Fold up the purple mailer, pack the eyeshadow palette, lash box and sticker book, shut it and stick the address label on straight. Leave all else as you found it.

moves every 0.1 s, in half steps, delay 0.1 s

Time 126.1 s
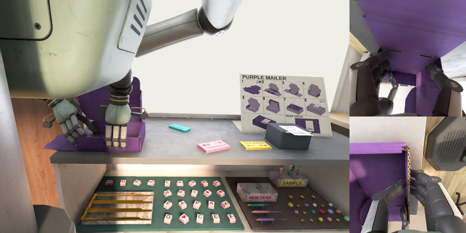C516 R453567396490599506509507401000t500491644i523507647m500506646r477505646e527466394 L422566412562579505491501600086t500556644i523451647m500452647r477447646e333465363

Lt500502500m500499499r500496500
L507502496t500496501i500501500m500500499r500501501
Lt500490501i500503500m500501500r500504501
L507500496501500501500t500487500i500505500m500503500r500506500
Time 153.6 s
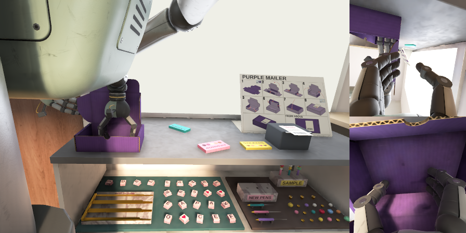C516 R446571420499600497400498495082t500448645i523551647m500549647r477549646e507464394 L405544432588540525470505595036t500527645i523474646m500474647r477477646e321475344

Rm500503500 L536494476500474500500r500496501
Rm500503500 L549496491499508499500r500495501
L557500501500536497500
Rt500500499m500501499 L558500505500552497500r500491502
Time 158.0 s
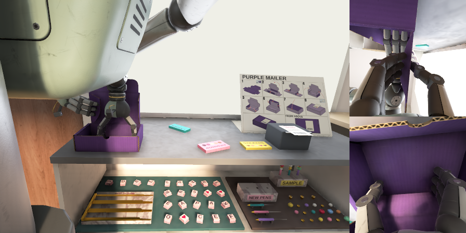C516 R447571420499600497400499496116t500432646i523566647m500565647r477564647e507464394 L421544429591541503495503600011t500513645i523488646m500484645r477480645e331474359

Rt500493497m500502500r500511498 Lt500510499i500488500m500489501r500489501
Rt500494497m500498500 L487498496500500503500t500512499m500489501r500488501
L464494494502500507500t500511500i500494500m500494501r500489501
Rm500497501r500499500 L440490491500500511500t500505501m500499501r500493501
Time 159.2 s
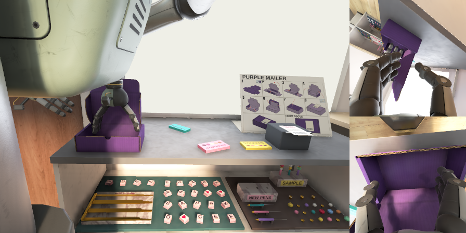C516 R448556411500600499400500496126t500425644i523571647m500570647r477572647e513454395 L399544418578562510461536585031t500525645i523477646m500477646r477471647e320464344

R595468457500492500500e590462488 L503506465448452512500r500503500
R618478476500488500500e613478482 L504508463447450510500r500503500
R627482493499484499500e615480473 L504506463447452510500r500503500
R626486500497482500500e611482464 L504506463448454512500
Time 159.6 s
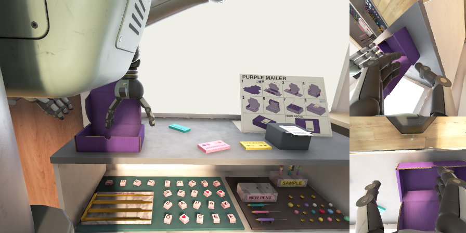C516 R467548401500600501400501490125t500428645i523571647m500570647r477571647e532444392 L399546410569572510433558546031t500525645i523477646m500477646r477475647e318463340

R626488506497484500500e607486455 L503506465448452512500
R626494508496484499500e596492453 L502504472459462508500r500501500
R625502513494484497500 L502502486480482504500
R625508518493484496500 L501500496
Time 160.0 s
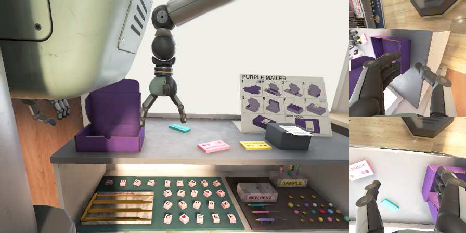C516 R494546402500600499403500477125t500428645i523571647m500570647r477571647e557441382 L399548403560580504420561499031t500525645i523477646m500477646r477477646e318463340

R624510523493484496500
R623510524493484496500
R621512523493484496500
R608512519494486497500
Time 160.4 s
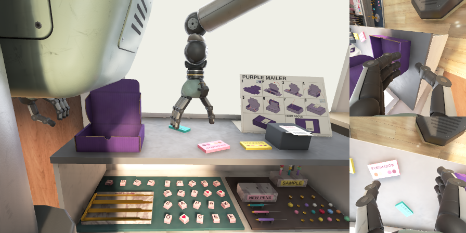C516 R521548407503600494406500466125t500428645i523571647m500570647r477571647e572443372 L400548403560580503420560496031t500525645i523477646m500477646r477477646e318463340

R588508514496488499500
R558504511497492497500
R526502505
hold
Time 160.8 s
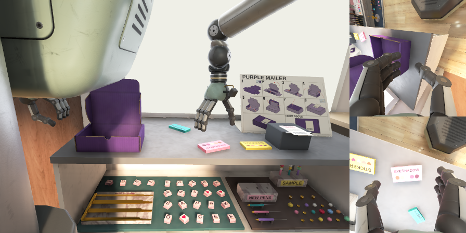C516 R541550411505599490410500457125t500428645i523571647m500570647r477571647e578445366 L400548403560580503420560496031t500525645i523477646m500477646r477477646e318463340

hold
hold
R500498497
R499502499
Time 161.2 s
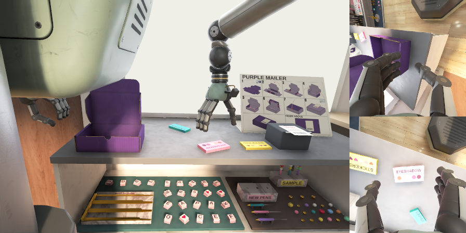C516 R541550411505599491410501457125t500428645i523571647m500570647r477571647e578445366 L400548403560580503420560496031t500525645i523477646m500477646r477477646e318463340

R497516503506500503500
R496534504512498505500
R496550504513498507500e512538492
R496558507512500505500e508546497
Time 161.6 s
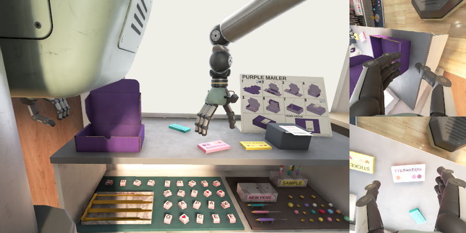C516 R540557412502600497410501457125t500428645i523571647m500570647r477571647e580449365 L400548403560580503420560496031t500525645i523477646m500477646r477477646e318463340

R499556504507500504500e507546498
R500548500e500540503
R500542497e497532506
R500536497e495526509
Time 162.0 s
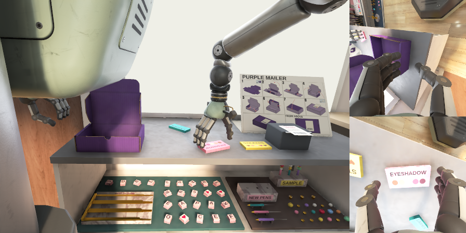C516 R540567413501600500410501457125t500428645i523571647m500570647r477571647e581456365 L400548403560580503420560496031t500525645i523477646m500477646r477477646e318463340

R500520500e495514506
Re496502504
hold
hold
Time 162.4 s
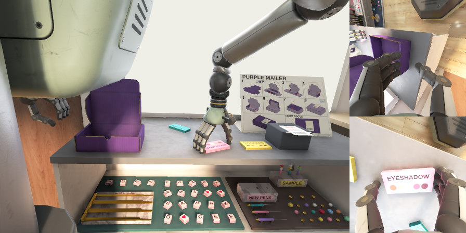C516 R540571413501600500410501457125t500428645i523571647m500571647r477571647e580459366 L400548403560580503420560496031t500525645i523477646m500477646r477477646e318463340

R500498497
hold
R499498499
hold
R499498499
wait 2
Rt500504500i500497500m500497500r500497500
R500500497t500505500i500496500m500496500r500495500
R500502497t500505500i500496500m500496500r500495500
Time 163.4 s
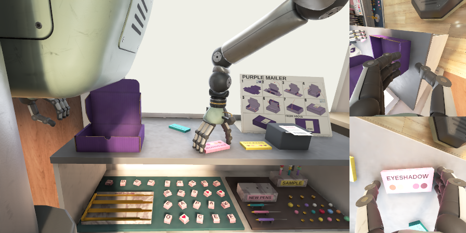C516 R539571413501600500410501457123t500428645i523570647m500570647r477570647e580459366 L400548403560580503420560496031t500525645i523477646m500477646r477477646e318463340

Rt500504500i500496500m500496500r500496500
Rt500503500i500496500m500496500r500495500
Ri500496500m500496500r500495500
Rt500503500i500496500m500496500r500495500
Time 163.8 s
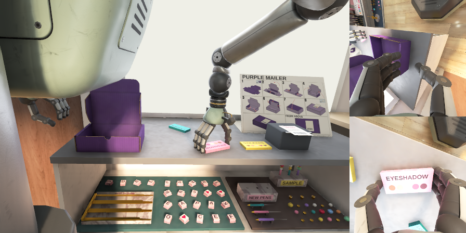C516 R539572413500600500410500457111t500435645i523563647m500564647r477563646e580459366 L400548403560580503420560496031t500525645i523477646m500477646r477477646e318463340

Ri500496500m500496500r500495500
Rt500503500i500496500m500495500r500494500
Rt500498500i500501500m500495500r500499500
Rm500495500
Rt500503500i500499500m500499500r500497500
R501496499t500512502i500495501m500497501r500494501
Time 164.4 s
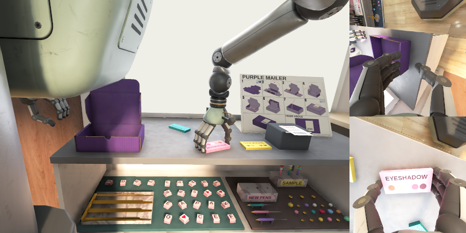C516 R539572413500600500410500457108t500433645i523562647m500559646r477560646e580459366 L400548403560580503420560496031t500525645i523477646m500477646r477477646e318463340

R501476499t500518502i500491501m500494501r500491501
R499450499t500518502i500491501m500491501r500490501
R499424499t500518502i500491501m500490501r500488501
R496410496
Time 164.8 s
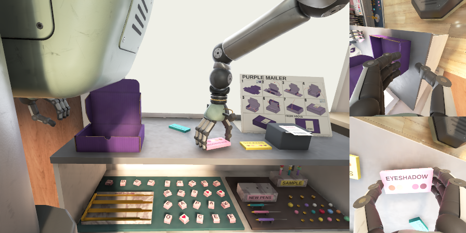C516 R539565413501600500410501457105t500437645i523560647m500560646r477559646e582455363 L400548403560580503420560496031t500525645i523477646m500477646r477477646e318463340

R479406494500504500500
R457416487500506500500e492464506
R423444480500510500500e470470529
R396478474500514500500e447470551
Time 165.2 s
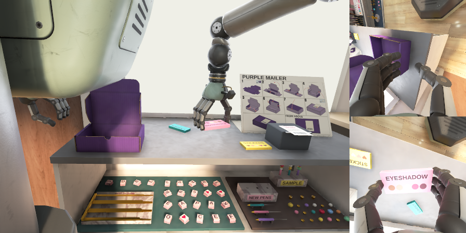C516 R535547412500600501409501459105t500436645i523560647m500559646r477559646e582450362 L400548403560580503420560496031t500525645i523477646m500477646r477477646e318462340

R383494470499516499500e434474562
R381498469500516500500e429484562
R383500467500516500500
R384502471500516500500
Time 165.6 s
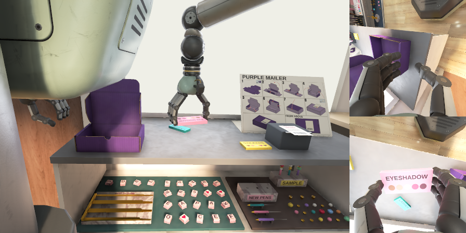C516 R507545405501600500404501471105t500437645i523560647m500559646r477559646e565444377 L399548403560580503420560496031t500525645i523477646m500477646r477477646e318463340

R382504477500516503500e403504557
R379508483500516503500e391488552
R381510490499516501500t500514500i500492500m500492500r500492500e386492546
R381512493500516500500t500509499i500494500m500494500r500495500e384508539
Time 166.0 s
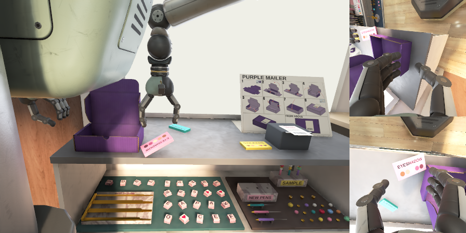C516 R485546401501600500402501481084t500450647i523553648m500552647r477549647e549443386 L400548403560580503420560496031t500525645i523477646m500477646r477477646e318463340

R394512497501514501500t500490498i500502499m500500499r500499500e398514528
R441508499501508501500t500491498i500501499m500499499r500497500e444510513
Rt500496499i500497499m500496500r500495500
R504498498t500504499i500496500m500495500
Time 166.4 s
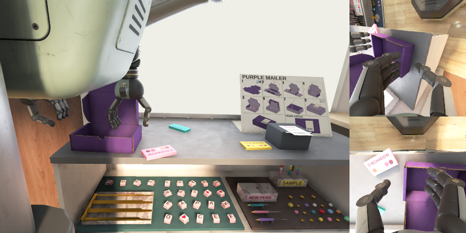C516 R463549401501600500400501491082t500448645i523550647m500548646r477545647e529445393 L399548403560580503420560496031t500525645i523477646m500477646r477477646e318463340

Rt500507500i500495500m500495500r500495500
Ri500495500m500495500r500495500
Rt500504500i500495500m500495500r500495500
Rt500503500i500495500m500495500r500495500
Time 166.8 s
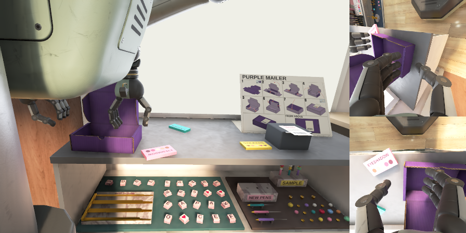C516 R463549401501600500400501491071t500453645i523545647m500542647r477539647e529445393 L400548403560580503420560496031t500525645i523477646m500477646r477477646e318463340

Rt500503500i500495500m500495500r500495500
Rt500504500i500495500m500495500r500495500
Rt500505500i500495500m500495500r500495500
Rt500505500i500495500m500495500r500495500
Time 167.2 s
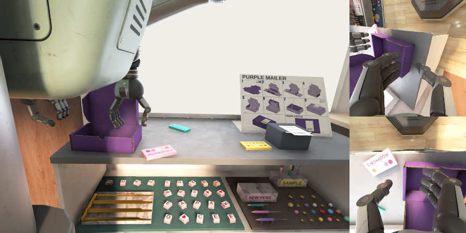C516 R463549401501600500400501491062t500456645i523539647m500537647r477534647e529445393 L399548403560580503420560496031t500525645i523477646m500477646r477477646e318463340

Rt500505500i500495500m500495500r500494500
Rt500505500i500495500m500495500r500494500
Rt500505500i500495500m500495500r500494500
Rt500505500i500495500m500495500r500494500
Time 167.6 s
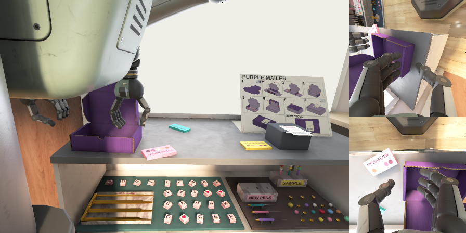C516 R463549401501600500400501491051t500462645i523534647m500531647r477527647e529445393 L399548403560580503420560496031t500525645i523477646m500477646r477477646e318463340

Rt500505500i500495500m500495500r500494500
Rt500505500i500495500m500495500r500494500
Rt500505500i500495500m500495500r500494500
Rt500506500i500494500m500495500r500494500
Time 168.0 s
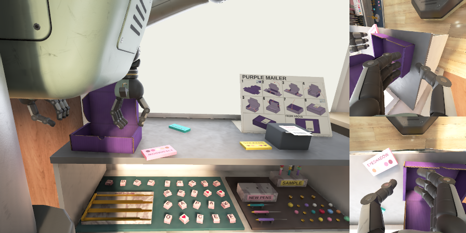C516 R463549401501600500400501491040t500467645i523528647m500525647r477520647e529445393 L399548403560580503420560496031t500525645i523477646m500477646r477477646e318463340

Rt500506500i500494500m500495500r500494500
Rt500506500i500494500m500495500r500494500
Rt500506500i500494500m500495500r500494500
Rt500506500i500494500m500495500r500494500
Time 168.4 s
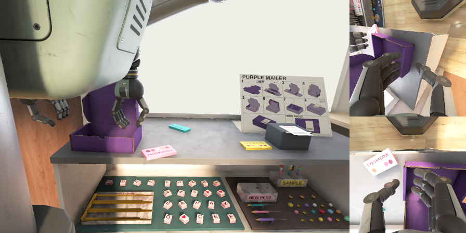C516 R463549401501600500400501491027t500474645i523520647m500519647r477513647e529445393 L399548403560580503420560496031t500525645i523477646m500477646r477477646e318463340

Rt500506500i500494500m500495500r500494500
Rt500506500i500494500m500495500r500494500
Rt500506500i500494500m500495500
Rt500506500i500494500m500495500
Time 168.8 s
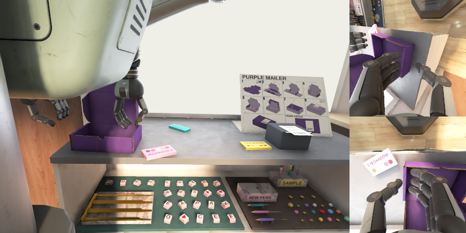C516 R463549401501600500400501491016t500480645i523514647m500513647r477507647e529445393 L399548403560580503420560496031t500525645i523477646m500477646r477477646e318463340

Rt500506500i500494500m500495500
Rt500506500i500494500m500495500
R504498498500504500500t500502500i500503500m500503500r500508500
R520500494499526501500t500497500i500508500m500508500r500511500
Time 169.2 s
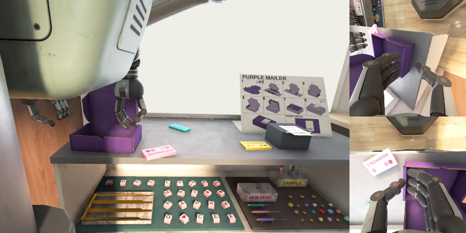C516 R463549401501600500400501491002t500487645i523507647m500507647r477504647e529445393 L399548403560580503420560496031t500525645i523477646m500477646r477477646e318463340

R535502489497550503500t500492500i500512500m500511500r500513500
R543504489494562503500t500489500i500512500m500512500r500513500
R543502489494562503500t500488500i500512500m500512500r500512500
R541502489496562504500t500488500i500512500m500512500r500512500e555510485
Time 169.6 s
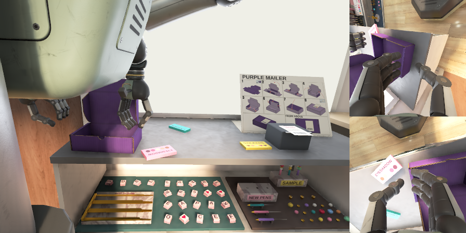C516 R469549399499600498402500522019t500481645i523518647m500518647r477517647e537448391 L399548403560580503420560496031t500525645i523477646m500477646r477477646e318463340

R542502487496562504500t500488500i500512500m500512500r500512500
R542502487494562503500t500488500i500512500m500512500r500512500
R541502489494562503500t500487500i500512500m500512500r500512500
R542504490496562504500t500487500i500512500m500512500r500512500
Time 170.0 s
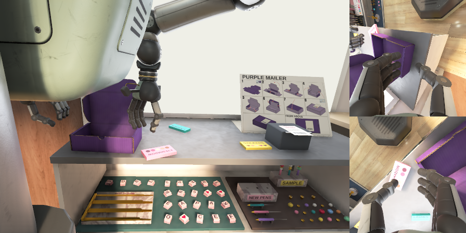C516 R479550397494600495427499568050t500466646i523533647m500534647r477533647e552452386 L399548403560580503420560496031t500525645i523477646m500477646r477477646e318463340

R541504489496558504500t500490500i500509500m500509500r500509500
R525500491496534502500t500493499
R508498497
R500500500500502500500
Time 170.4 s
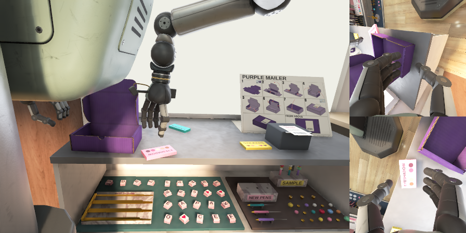C516 R486550395491599495453500588071t500455645i523544647m500544647r477543647e559454383 L400548403560580503420560496031t500525645i523477646m500477646r477477646e318463340

hold
hold
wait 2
R503498497
L501498499
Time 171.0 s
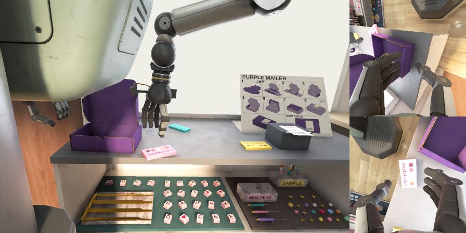C516 R485551395491599495453500589073t500454645i523544647m500544647r477544647e559454383 L400548403560580503420560496031t500525645i523477646m500477646r477477646e318463340

hold
hold
R507516501503500494500
R512536505507500490500e476508514
R512552505508500488500
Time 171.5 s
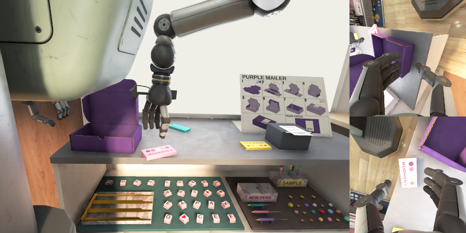C516 R486553396493600496453500588073t500454645i523544647m500544647r477544647e559455383 L400548403560580503420560496031t500525645i523477646m500477646r477477646e318463340

R512558505507502490500
R509556503504502493500
R506546500
R503540497
